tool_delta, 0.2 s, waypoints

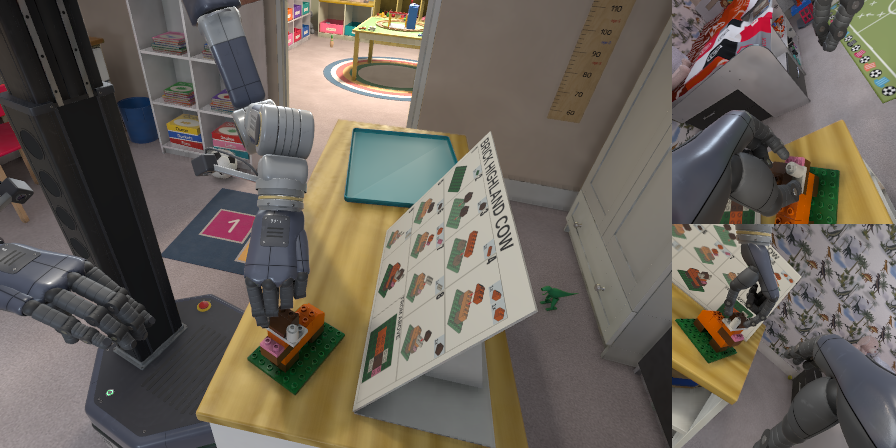R -250 385 283, 42 90 -14, 89 -44 -14, 96, tips 15 -12 123, 21 106 124, 4 106 125, -13 107 122, -28 104 102. L -71 415 350, -1 100 -4, -1 4 100, 16, tips 15 -25 124, 15 -68 126, 6 -43 72, -10 -41 62, -21 -40 55. Base. Camera 1311, 3 61 80, 100 -6 0

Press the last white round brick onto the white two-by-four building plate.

R500500500500500500500i500500500r500500500 L500505467500500500512t500512501i500488500m500500502r500500502l501501504 B500500500
